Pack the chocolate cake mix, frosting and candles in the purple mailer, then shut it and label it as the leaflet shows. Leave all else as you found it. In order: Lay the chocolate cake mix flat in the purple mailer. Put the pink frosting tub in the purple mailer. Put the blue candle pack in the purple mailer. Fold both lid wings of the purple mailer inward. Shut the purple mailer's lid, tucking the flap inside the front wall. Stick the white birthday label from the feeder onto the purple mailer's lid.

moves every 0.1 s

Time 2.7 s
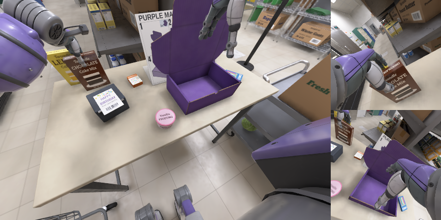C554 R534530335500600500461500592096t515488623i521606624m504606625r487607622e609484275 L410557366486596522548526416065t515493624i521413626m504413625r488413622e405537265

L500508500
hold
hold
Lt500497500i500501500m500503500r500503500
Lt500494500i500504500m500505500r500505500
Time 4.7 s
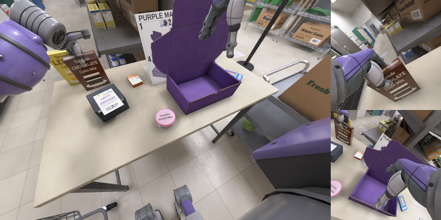C554 R534530335500600500461500592096t515488623i521606624m504606625r487607622e609484275 L410559366486596523548526416029t515482624i521438626m504438626r488437622e405538264

Lm500506500r500506500
Lt500490499i500506498m500501499
L500501500t501483497i500510498m500501498r500502499
Lt501478495i499512497m500503497r500503499
Lm500504498
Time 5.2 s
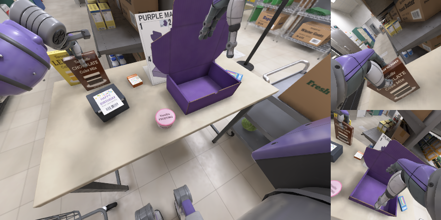C554 R534530335500600500461500592096t515488623i521606624m504606625r487607622e609484275 L410559366486597522548526416025t516480624i521440626m504439625r487440622e405538264

L500501500i499513496m500505498
L500502500t500481496r501504498
hold
hold
L500493500r500502499
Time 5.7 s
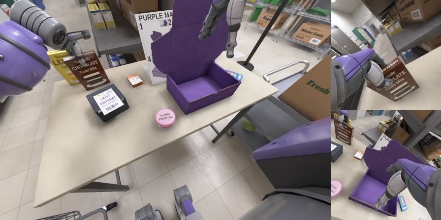C554 R534530335500600500461500592096t515488623i521606624m504606625r487607622e609484275 L410559366487596523548526416025t516480624i521440626m504440625r488441622e405538265

L501482500
L503467497499502499500e498480503
L507456492496505499500
L512453485493509499500
L518458480490513498500
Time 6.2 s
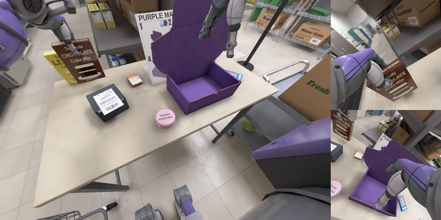C554 R534529335500600500461500592096t515488623i521606624m504606625r487607622e609484275 L413543362489598518542521412025t515480624i521441626m504441625r487441621e405528266

L526465475488515498500
L533475471488515499500
L537479468488515500500e501485500
L537481468488515500500e503484502
L539480468488515501500m500503499e507484505
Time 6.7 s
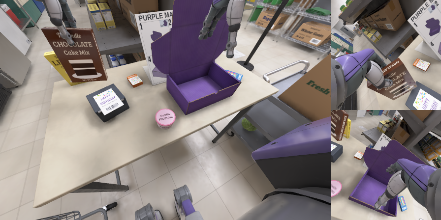C554 R534530335500600500461500592096t515488623i521606624m504606625r487607622e609484275 L428530348493600501519502402025t515480624i521441626m504441625r487441621e405519266

L539481469488515501500e509483506
L539481468487515502500e508473504
L539481467487515503500e509464501
L540481467488515504500e510459498
L539482469489514504500e512461497
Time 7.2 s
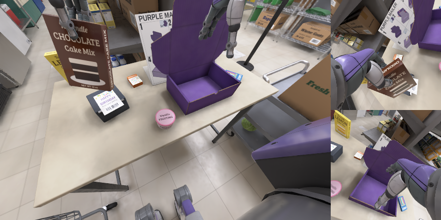C554 R534530335500600500461500592096t515488623i521606624m504606625r487607622e609484275 L450520328485597481489479403024t515480624i521441626m504440625r487441621e409504267

L533486474491511504500e513464496
L524489481493508503500t499481496i500513495e511470495
L512494490e507482497
L503497497498501500500
L500499500
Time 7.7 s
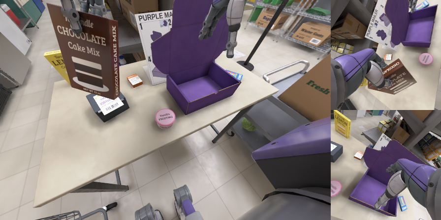C554 R534530335500600500461500592096t515488623i521606624m504606625r487607622e609484275 L461515319477594473478468408024t514480625i522442626m504440625r487440622e414492266

hold
hold
hold
R500498500 L500498500
R500494500e501496500 L500493500t501480495e502501504
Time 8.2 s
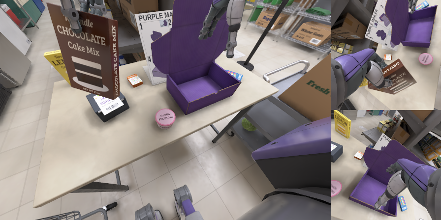C554 R534529335500600500461500592096t515488623i521606624m504606625r487607622e609484275 L461515319478594473478468408024t514480625i522442626m504440625r487440622e414492266

R500489499e501491500 L501487500e504499505
R500484499e501485499 L501482500500500501500e504494505
R500478500e500480498 L500477499e505489504
R500474500501500500500e499478497 L500473499e506485503
R500475499e500479497 L500474500e506484502
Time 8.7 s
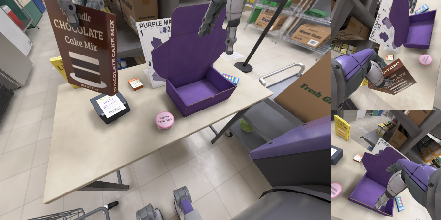C554 R533527336500600501461499592096t515488623i521606624m504606625r487607622e608484276 L460512321477594474478469408024t514480624i522441626m504440625r487440622e416496269

R501477499e500478498 L501476500e505483501
R501478500e500477498 L501477500e504482500
R500477500e499476497 L500476499500500501500e504481499
R500478500e499477497 L500478499t502480495i499513495m501502499e504482499
R500480499e500479498 L501480499e503483499
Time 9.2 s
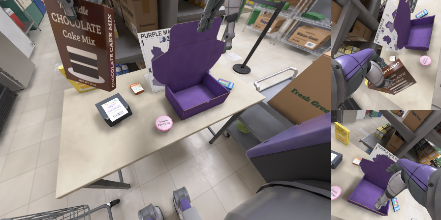C554 R532526339500600501461499592096t515488623i521606624m504606625r487607622e607482277 L459511323477594474478469408024t514480624i522441626m504440625r487440622e417496272

R500481499e500478498 L501480500500501500500e503483498
R500479500501500501500e500476497 L500477500e504481498
R500478500e500475496 L500477500e504480497
R500480499e499475497 L501478499e504480496
R501481499e499474497 L501479499e505481496
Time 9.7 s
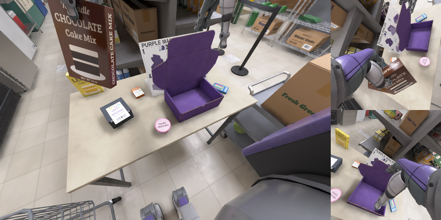C554 R530527342499600502461498592096t515488623i521606624m504606625r487607622e605482279 L458512327477594474477469408024t515480624i522441626m505440625r487440622e417500274

R501479500e498472497 L500477499501499501500e506480495
R500477500e498471496 L500476500e507478494
R500479499e497472496 L500479500500500500500e507479494
R500481499e497473496 L501482500e508482494
R500483500e497473497 L500482500499500500500e510483493
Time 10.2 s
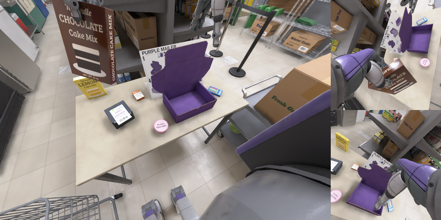C554 R528529349499600502461498592096t515488623i521606624m504606625r487607622e601480283 L455514333477594475478470407024t515480624i522441626m505440625r487440622e418502278

R500487501499500500500e495472498 L500485501e511484492
R500493502e494476499 L499492502499500500500e510489493
R499500502499500499500e496488502 L499501503498500500500t502480496i498514495m499502500e507500498
R499503501 L499503503
hold
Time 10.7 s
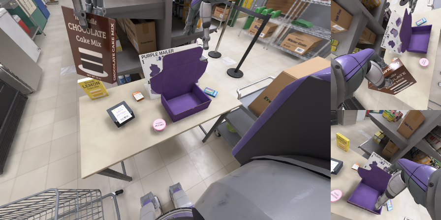C554 R525535356500600500461501592096t515488623i521606624m504606625r487607622e596479290 L452520340477593472478468408024t515479625i521441626m504440626r487440622e420507282

hold
hold
hold
B500499500
B500496499
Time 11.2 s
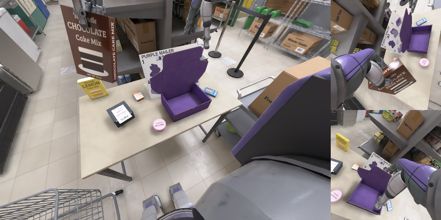C554 R525534356500600500461500592096t515488623i521606624m504606625r487607622e596479290 L452519340477594473478468408024t515479625i521440626m504440626r487440622e420507282

B500491497
R502499500 L502498499500500500500 B501486495
L503498500 B501482494
B500478493
B500474491
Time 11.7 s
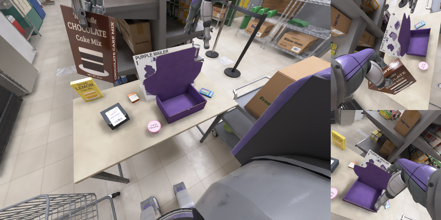C554 R525534356500600500461500592096t515488623i521606624m504606625r487607622e598479290 L452519340477594473478468408024t515479625i521440626m504440626r487440622e421507283

B501471490
B501469489
B501467489
Lt501481495m501503499r500501500 B501465488
B501463488
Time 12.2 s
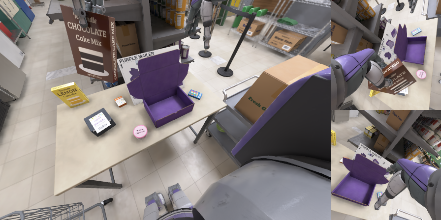C554 R525534356500600500461500592096t515488623i521606624m504606625r487607622e597479290 L452519340477594473478468408024t515479625i521440626m504440626r487440622e420507282

B501462487
B501462487
B501463487
B501464488
B500465489
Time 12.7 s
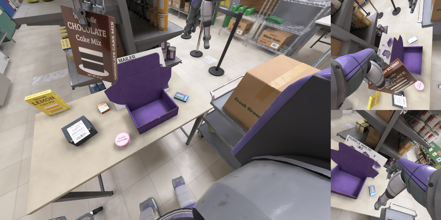C554 R525534356500600500461500592096t515488623i521606624m504606625r487607622e596479289 L452519340477594473478468408024t515479625i521440626m504440626r487440622e419507282

B500466489
B501469489
B501472490
B501476492
B501480493
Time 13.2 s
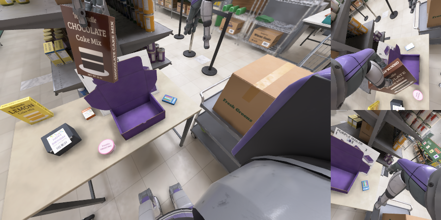C554 R525534356500600500461500592096t515488623i521606624m504606625r487607622e596479289 L452519340477594473478468408024t515479625i521440626m504440626r487440622e419507282

B500484495
B500488496
B500492497
hold
hold
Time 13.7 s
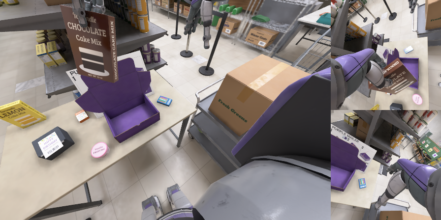C554 R525534356500600500461500592096t515488623i521606624m504606625r487607622e596479289 L452519340477594473478468408024t515479625i521440626m504440626r487440622e419507282

hold
hold
hold
hold
Lt500481496r501502499
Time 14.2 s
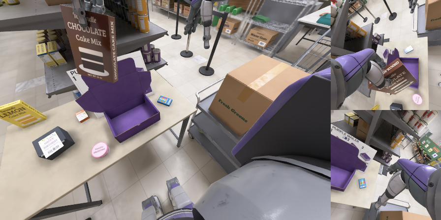C554 R525534356500600500461500592096t515488623i521606624m504606625r487607622e596479289 L452519340477594473478468408024t515479625i521440626m504440626r487440622e419507282

hold
hold
hold
L502511500499503501500e496501498
L504526501497507502500e492503496
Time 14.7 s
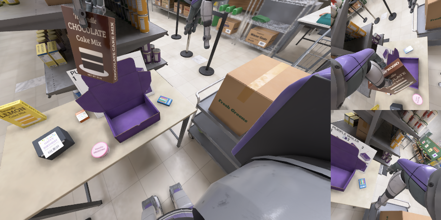C554 R525534356500600500461500592096t515488623i521606624m504606625r487607622e596479290 L452521340476594474476468408024t515479625i521441626m504440626r488440622e419507282

L504541501496511504500e489505495
L506549501495513505500e492510497
L507553500495514505500e496519501
L507553500495514505500e499525503
L506554501495514505500e502526504
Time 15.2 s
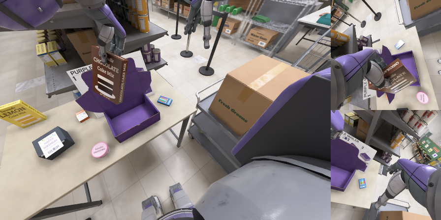C554 R525534355500600500461500592096t515488623i521606624m504606625r487607622e596479290 L455547340462588473459458419024t515479625i521441626m504440626r488440622e416515281

L506550502495513506500e506523505
L504547502494511508500e511520507
L502545503492510509500m500502499r500501500e515517509
L500541505491508511500e522514511
L498540507490506513500e528513512
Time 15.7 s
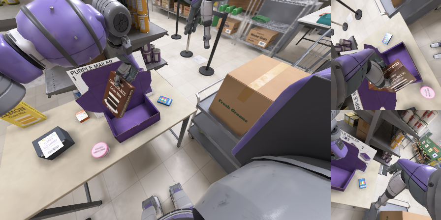C554 R525533355500600500461500592096t515488623i521606624m504606625r487607622e596479289 L456573342444578471451441435024t514479625i521441626m504439626r488440622e422526285

L497537508489505514500e534512512
L496535507489504514500e537513511
L496526506492503512500
L497517504495502509500
L499509502497501506500
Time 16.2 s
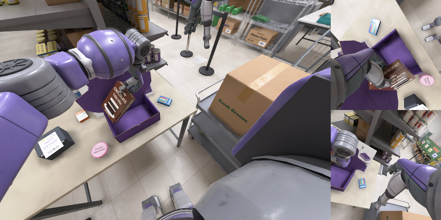C554 R525533355500600500461500592096t515488623i521606624m504606625r487607622e596479289 L453589345427558464463422450024t514479625i521441626m504439626r488440622e439532291

L500505500498501503500
Lt502481495m500503499r500502499
L500500500
L500499500500500501500
hold
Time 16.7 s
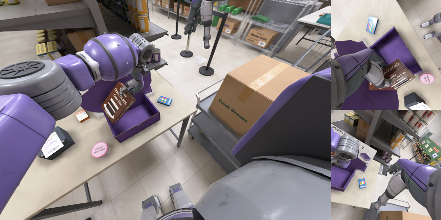C554 R525533355500600500461500592096t515488623i521606624m504606625r487607622e596479289 L452590345425556464464421451024t515479625i521440626m504439626r488440622e441533291

hold
L501506501
L501514501500500501500
L501523501
L500528502
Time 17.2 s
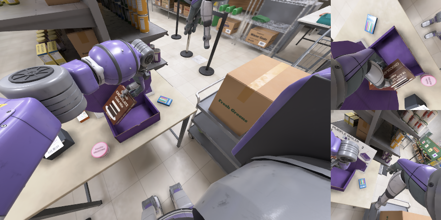C554 R525534355500600500461500592096t515488623i521606624m504606625r487607622e596479289 L453596346425555464465420451024t515479625i521440626m504439626r488440622e443536291

L500530501
L501530500
L501529499
L501528500
L500523500
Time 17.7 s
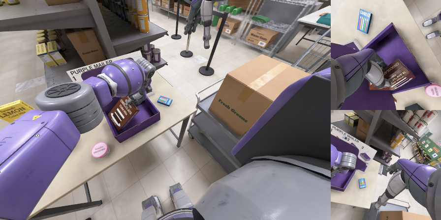C554 R525533355500600500461500592096t515488623i521606624m504606625r487607622e596479289 L453611346425555464465420451024t515479625i521440626m504439626r488440622e450545290

L500518500
L500511500r500501500
L500508499501501500500t501486497i500512496m500502499
L500505499502501499500t500495500i500504499m500501500r500501500
L499503499502501497500t500501500i500499500m500499500r500499500e486505497
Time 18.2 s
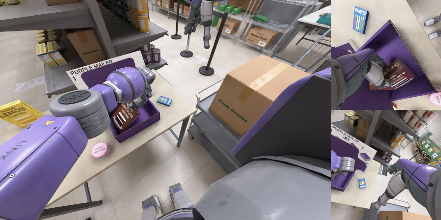C554 R525533355500600500461500592096t515488623i521606624m504606625r487607622e596479289 L453620346425557466464421450025t514480625i521440626m504439626r488440622e451549289

L500504499502501496500t500501500i499498500m500499500
L499507498503501495500t501499500i499500500m500500499r500501499
L499509498504502495500t501499500i500499500m500500499r500502499
L499510498504502494500t502501500i500497500m500497500r500500499
L500511499504501494500t502505499i500488499m500488499r501491499
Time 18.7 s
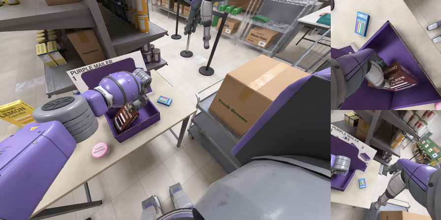C554 R525534356500600500461500592096t515488623i521606624m504606625r487607622e596479290 L453624346430565472455428447031t514483625i521438626m504437626r487435623e442552286

L500512499504501494500t502499499i500493500m500493500r501494498
L500512499504502495500t500502500i500491500m500492500r501492498
L499512499504502495500i500494500m500496500r500494498
L500511499504501494500t499507500i500490500m500491500r500490499
L499511499504501494500t500502500i500497500m500498500r500497499
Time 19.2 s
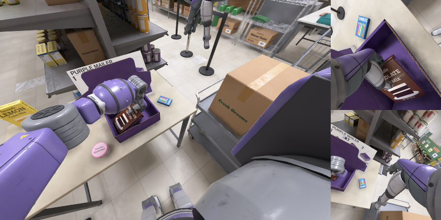C554 R525534356500600500461500592096t515488623i521606624m504606625r487607622e596479290 L453631346436574478446437443049t515487625i521424626m504424626r488419621e435556283

L499511500504502494500t500506500i501494500m500494500r500494500
L499512499504502495500t500504500m500497500r500497500
L499511499504502495500t500509500i500491499m500491500r499494501
L499509500504502494500t500504500i500495499m500496500r499500501
L502506501505502493500t500508500i500490499m500492500r500496501
